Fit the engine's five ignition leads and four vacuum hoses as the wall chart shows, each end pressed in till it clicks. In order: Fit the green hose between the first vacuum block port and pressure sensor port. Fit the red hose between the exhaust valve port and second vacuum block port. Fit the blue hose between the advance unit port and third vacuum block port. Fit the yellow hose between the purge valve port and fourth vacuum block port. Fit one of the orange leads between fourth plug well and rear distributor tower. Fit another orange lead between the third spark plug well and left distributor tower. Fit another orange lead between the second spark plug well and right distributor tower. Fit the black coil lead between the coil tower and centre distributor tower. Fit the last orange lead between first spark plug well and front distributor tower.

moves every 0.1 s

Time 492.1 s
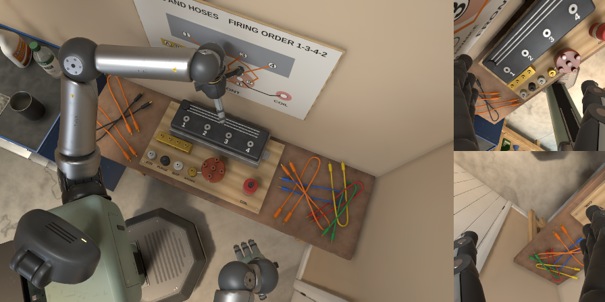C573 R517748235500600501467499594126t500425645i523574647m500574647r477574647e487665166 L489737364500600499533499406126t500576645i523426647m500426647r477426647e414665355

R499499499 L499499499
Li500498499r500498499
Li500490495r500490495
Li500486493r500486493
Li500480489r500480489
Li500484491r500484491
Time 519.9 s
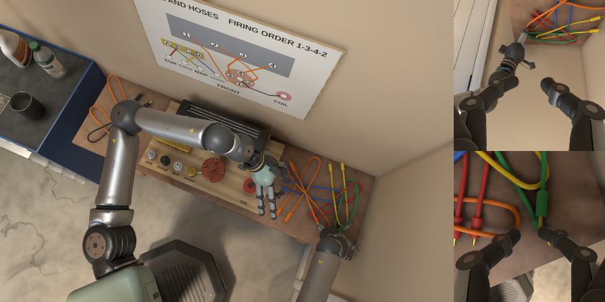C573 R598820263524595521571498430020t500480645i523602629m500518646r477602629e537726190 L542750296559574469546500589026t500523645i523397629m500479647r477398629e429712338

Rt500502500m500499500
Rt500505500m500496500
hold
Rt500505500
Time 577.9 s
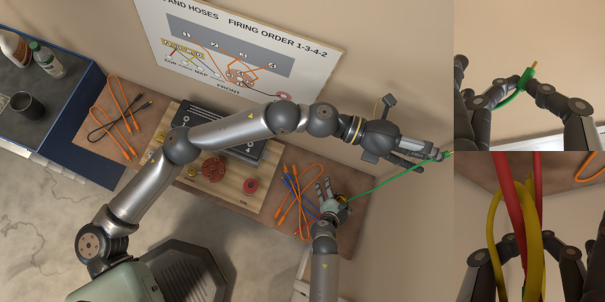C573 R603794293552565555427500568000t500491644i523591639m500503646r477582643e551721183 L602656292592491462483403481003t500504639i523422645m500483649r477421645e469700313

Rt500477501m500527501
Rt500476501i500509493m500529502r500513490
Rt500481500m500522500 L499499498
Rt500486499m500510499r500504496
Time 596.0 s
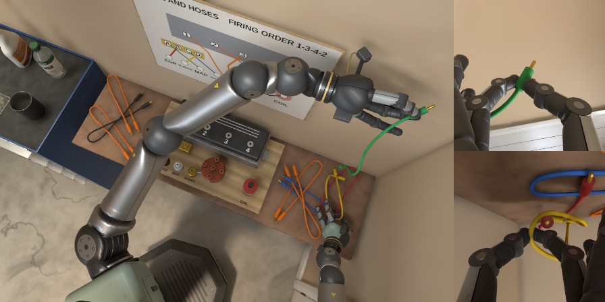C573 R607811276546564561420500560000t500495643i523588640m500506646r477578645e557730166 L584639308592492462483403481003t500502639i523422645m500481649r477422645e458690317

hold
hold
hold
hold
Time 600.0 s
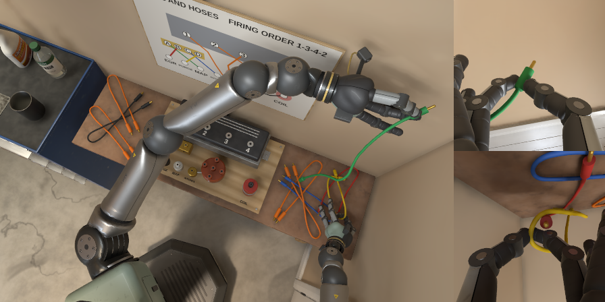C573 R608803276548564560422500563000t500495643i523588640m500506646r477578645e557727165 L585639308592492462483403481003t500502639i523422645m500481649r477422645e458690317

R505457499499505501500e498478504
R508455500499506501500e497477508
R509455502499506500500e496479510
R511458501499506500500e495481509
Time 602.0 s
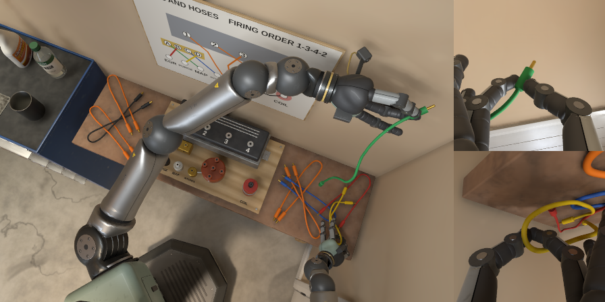C573 R607814256563566540446500584000t500495643i523588640m500505646r477578645e557728159 L584639308592491462483403481003t500502639i523422645m500481649r477422645e458690317

hold
hold
R501505501t500523485i500501499m500461470r500501500
R503511502t500508494i500506496m500479486r500510495
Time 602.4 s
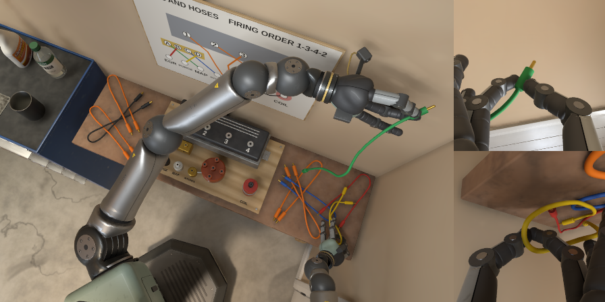C573 R607815257563567540446500584000t500495643i523588640m500505646r477578645e557729160 L584639308592491462483403481003t500502639i523422645m500481649r477422645e458690317

R504514502t500484501i500507495m500509498r500517491
R504512502t500473502i500512490m500525500r500514492
R502508501t500475502i500510492m500528501r500513491
Ri500506494m500521502r500509493
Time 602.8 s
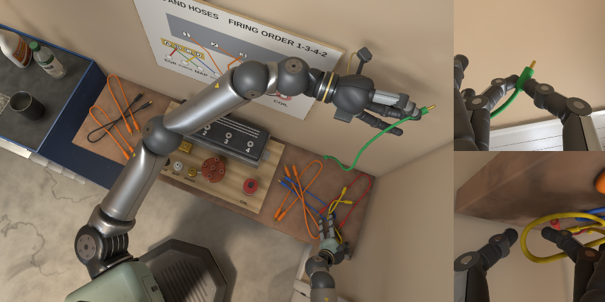C573 R609820258563567540446500584035t500474645i523600631m500526646r477595635e557732162 L585639308592492462483403481003t500502639i523422645m500481649r477422645e458690317

Ri500504496m500509501r500509493
hold
hold
hold
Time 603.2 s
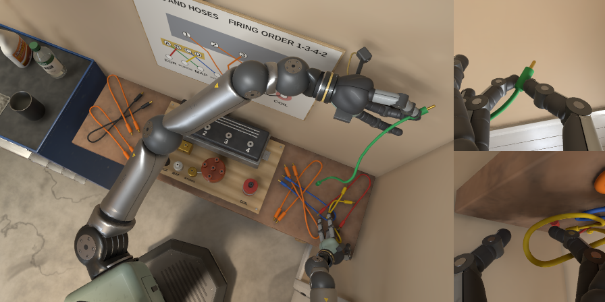C573 R609820258563566540446500584046t500468645i523602629m500532647r477601630e557732162 L584639308592491462483403481003t500502639i523422645m500481649r477422645e458690317

R498499502
R496499504
R495499505
R495498505
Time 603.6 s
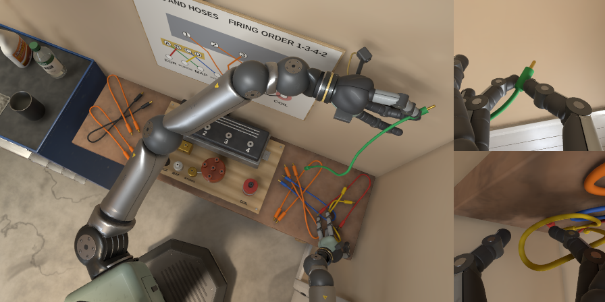C573 R608820259563566540446500584046t500468645i523602629m500531647r477601630e557733163 L584639308592492462483403481003t500502639i523422645m500481649r477422645e458690317

R494492502
R494484499
R492476496e501486496
R490472494e501482495
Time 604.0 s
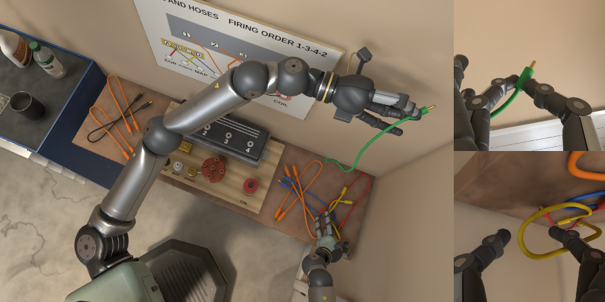C573 R605812259563566541446500584046t500468645i523602629m500532647r477601630e557729162 L585639308592492462483403481003t500502639i523422645m500481649r477422645e458690317

R490468493
R491468493
R494478496
hold
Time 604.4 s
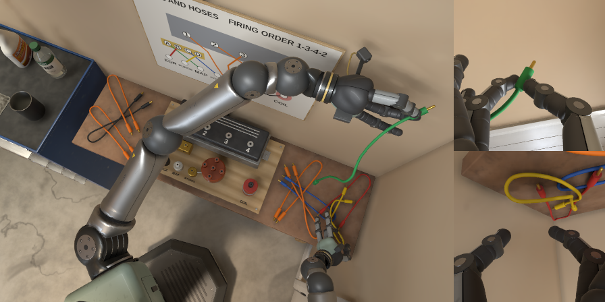C573 R601802257563566541446500584046t500468645i523602629m500532647r477601630e557723158 L584639308592491462483403481003t500502639i523422645m500481649r477422645e458690317

hold
R500500499
hold
hold
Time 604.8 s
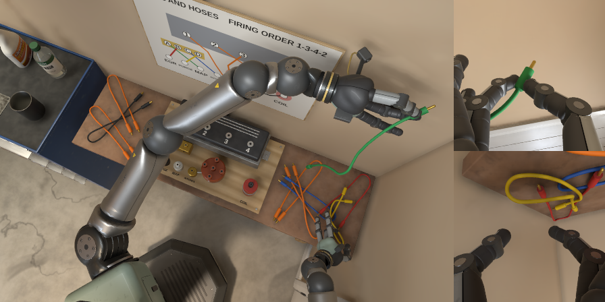C573 R602802257563567540446500584046t500468645i523602629m500532647r477601630e557723158 L585639308592492462483403481003t500502639i523422645m500481649r477422645e458690317

hold
hold
hold
hold
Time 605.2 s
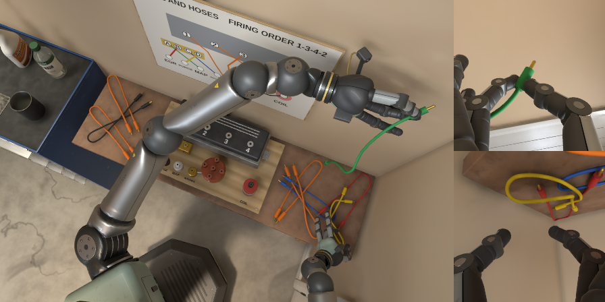C573 R602802257563567540446500584046t500468645i523602629m500532647r477601630e557723158 L584639308592492462483403481003t500502639i523422645m500481649r477422645e458690317

hold
hold
hold
hold
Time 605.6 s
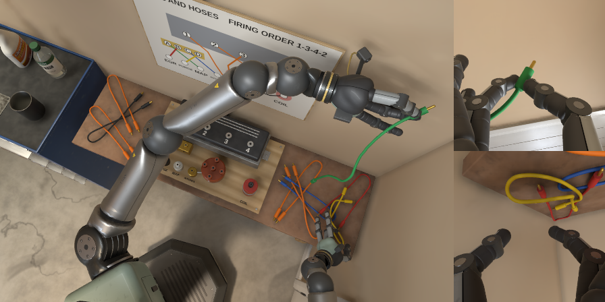C573 R602802257563566540446500584046t500468645i523602629m500532647r477601630e557723158 L584639308592492462483403481003t500502639i523422645m500481649r477422645e458690317

hold
hold
hold
hold
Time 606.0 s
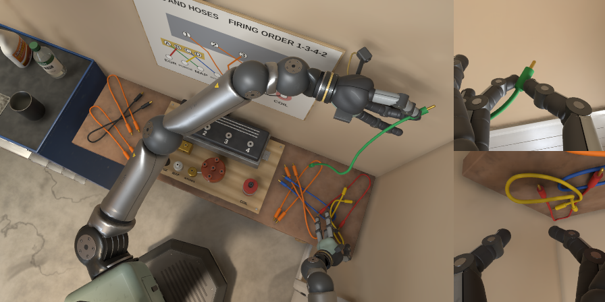C573 R602802257563567540446500584046t500468645i523602629m500532647r477601630e557723158 L584639308592492462483403481003t500502639i523422645m500481649r477422645e458690317

hold
hold
hold
hold
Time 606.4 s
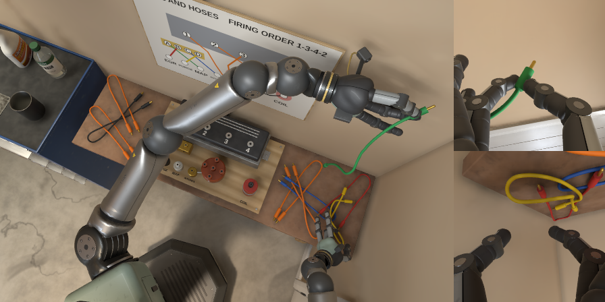C573 R602802257563567540446500584046t500468645i523602629m500532647r477601630e557723158 L584639308592492462483403481003t500502639i523422645m500481649r477422645e458690317

hold
hold
hold
hold
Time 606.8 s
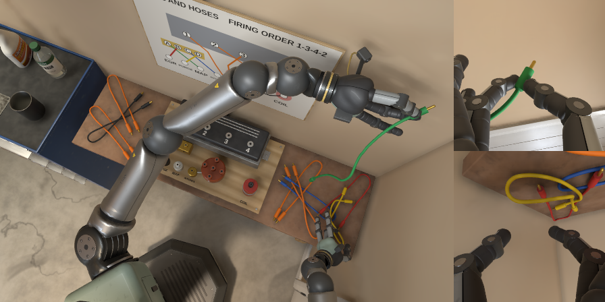C573 R602802257563567540446500584046t500468645i523602629m500532647r477601630e557723158 L584639308592492462483403481003t500502639i523422645m500481649r477422645e458690317

hold
hold
hold
hold
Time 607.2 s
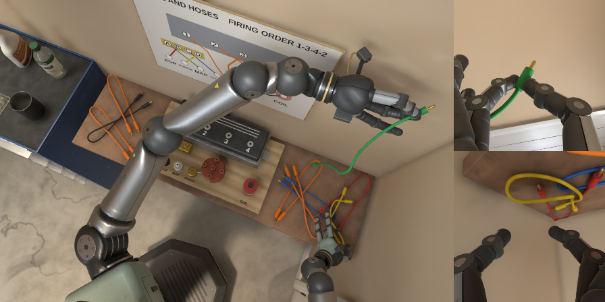C573 R602802257563567540446500584046t500468645i523602629m500532647r477601630e557723158 L584639308592492462483403481003t500502639i523422645m500481649r477422645e458690317

hold
hold
hold
hold
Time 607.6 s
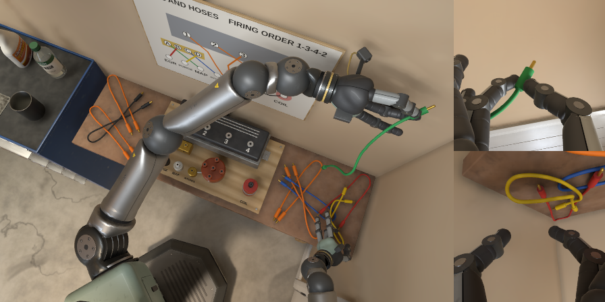C573 R602802257563567540446500584046t500468645i523602629m500532647r477601630e557723158 L584639308592492462483403481003t500502639i523422645m500481649r477422645e458690317

hold
hold
hold
hold
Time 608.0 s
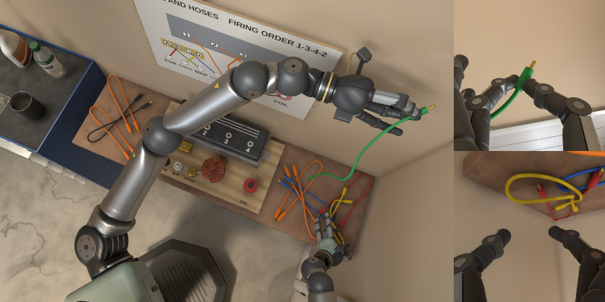C573 R602802257563567540446500584046t500468645i523602629m500532647r477601630e557723158 L584639308592492462483403481003t500502639i523422645m500481649r477422645e458690317

hold
hold
hold
hold
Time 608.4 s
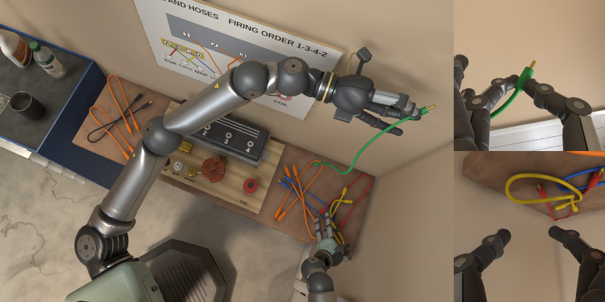C573 R602802257563567540446500584046t500468645i523602629m500532647r477601630e557723158 L584639308592492462483403481003t500502639i523422645m500481649r477422645e458690317

hold
hold
hold
hold
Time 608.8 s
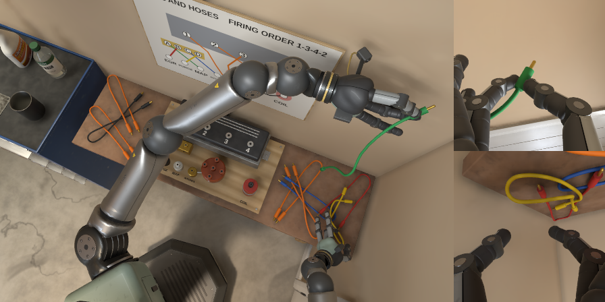C573 R602802257563567540446500584046t500468645i523602629m500532647r477601630e557723158 L584639308592492462483403481003t500502639i523422645m500481649r477422645e458690317

hold
hold
hold
hold
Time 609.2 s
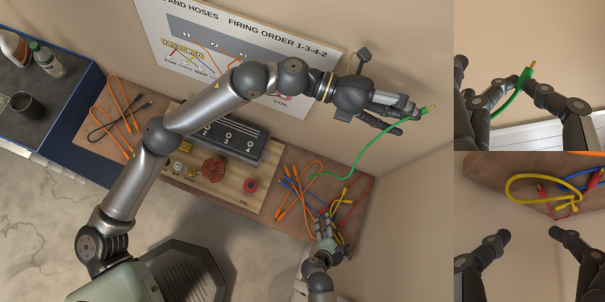C573 R602802257563567540446500584046t500468645i523602629m500532647r477601630e557723158 L584639308592492462483403481003t500502639i523422645m500481649r477422645e458690317

hold
hold
hold
hold
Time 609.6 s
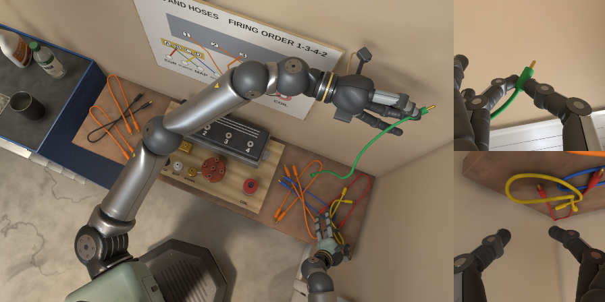C573 R602802257563567540446500584046t500468645i523602629m500532647r477601630e557723158 L584639308592492462483403481003t500502639i523422645m500481649r477422645e458690317

hold
hold
hold
hold
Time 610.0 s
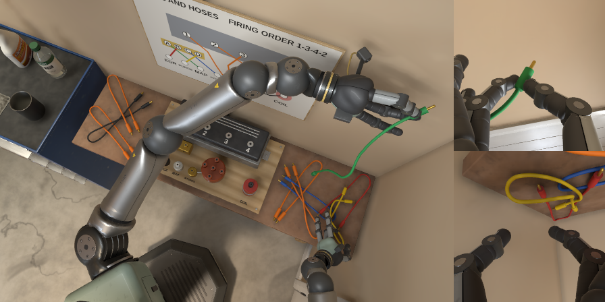C573 R602802257563567540446500584046t500468645i523602629m500532647r477601630e557723158 L584639308592492462483403481003t500502639i523422645m500481649r477422645e458690317

hold
hold
hold
hold
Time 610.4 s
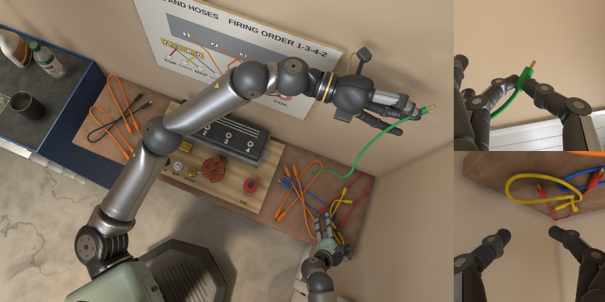C573 R602802257563567540446500584046t500468645i523602629m500532647r477601630e557723158 L584639308592492462483403481003t500502639i523422645m500481649r477422645e458690317

hold
hold
hold
hold
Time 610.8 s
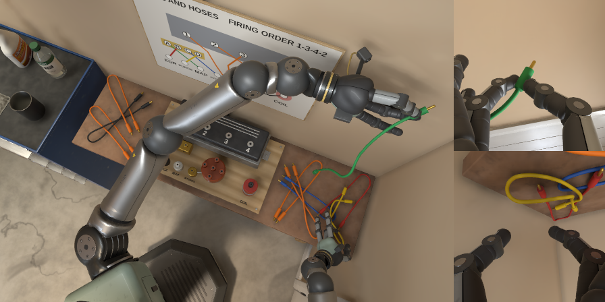C573 R602802257563567540446500584046t500468645i523602629m500532647r477601630e557723158 L584639308592492462483403481003t500502639i523422645m500481649r477422645e458690317

hold
hold
hold
hold
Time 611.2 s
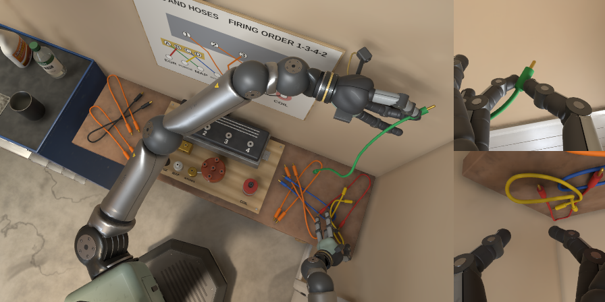C573 R602802257563567540446500584046t500468645i523602629m500532647r477601630e557723158 L584639308592492462483403481003t500502639i523422645m500481649r477422645e458690317

hold
Rt500501500m500498500 L500512499500498500500
Rt500505500m500495500 L503526500500497499500
Rm500495500 L506537501499496499500
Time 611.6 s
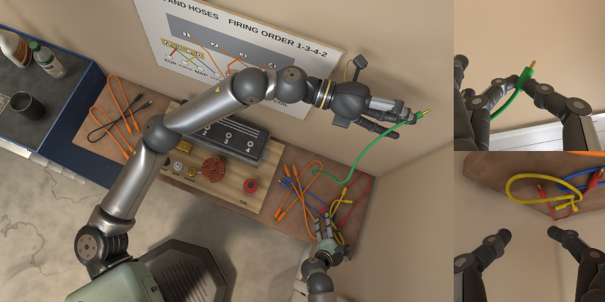C573 R602802257563566540446500584042t500469645i523602629m500529647r477601630e557723158 L586646308593491465483403480003t500502639i523422645m500481649r477422645e457695321

Rt500505500m500495500 L507543501498494499500
Rt500505500m500495500 L508550500499492499500
R498496499t500505500m500495500 L508556500499490498500
R497485501500499500500t500501500m500498500 L509558499498489498500
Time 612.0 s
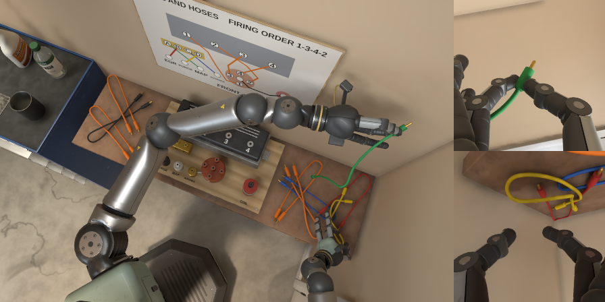C573 R601801257563567540446500584031t500475645i523602629m500523647r477601630e557722158 L590669309597488477484403480003t500502639i523422645m500481649r477422645e454712329

R496472504499497501500t500509498i500499501m500487496r500499500 L509558500498489498500
R494461506498494502500t500501500i500500501m500498500r500501499e497478498 L510558500498489498500
R491456509498492502500t500506499m500491498r500501499e496474500 L510560500498488498500
R483457517498491502500t500499501m500504502 L510559499498488498500
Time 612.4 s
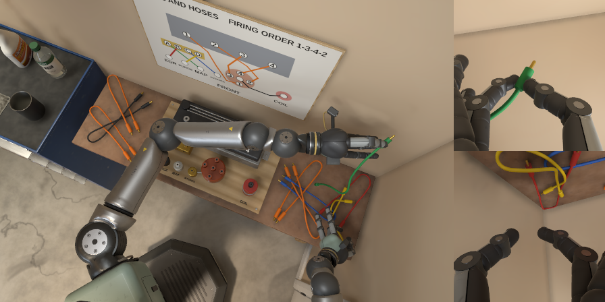C573 R598785261557569545438501578020t500479644i523603629m500517645r477600632e556714157 L595694310599485495485403481003t500502639i523422645m500481649r477422645e452728331

R476465525498491502500r500504496 L510557500499489498500
R469478533498490503500 L510555500499490498500
R466495536498489503500 L509549501499492499500
R467512535498490502500m500501500e496504530 L508542500499494499500
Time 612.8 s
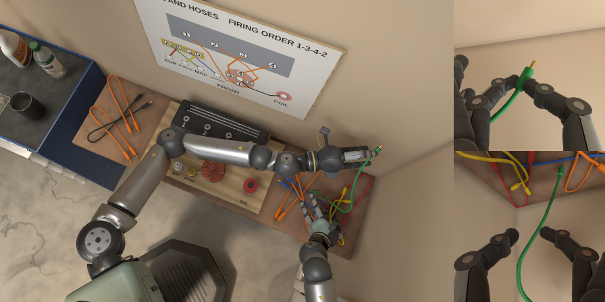C573 R585779276547573551426500568025t500478645i523602629m500521647r477600632e554709165 L599717311598483509485403480003t500502639i523422645m500481649r477422645e455742329

R471524530498491501500 L507534500499495499500
R480534520499493501500 L506525499499497499500
R489539509500495501500 L505515498500498500500
R496536501 L503502497500499500500
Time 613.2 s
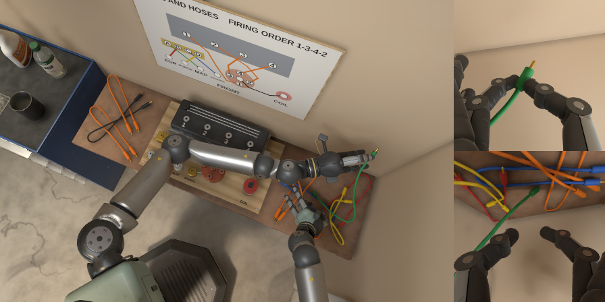C573 R578794284541574553421500561026t500478645i523602629m500521647r477600632e554716174 L602727312598483513486403480003t500502639i523422645m500481649r477422645e458748326

R498529499e501517504 L501491495
R499516498 L499486497
R499504499 L499488498
L499493499
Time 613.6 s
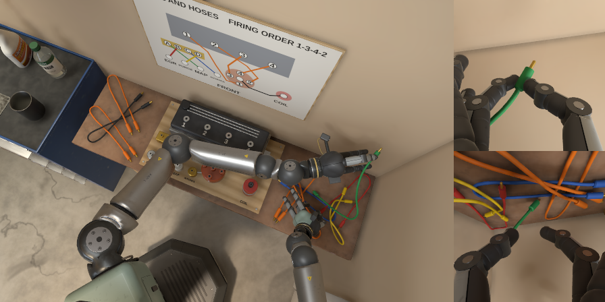C573 R578800284541574553421500561026t500478645i523602629m500521647r477600632e554720175 L602723311598482513485403481003t500502639i523422645m500481649r477422645e459746326

hold
hold
hold
hold
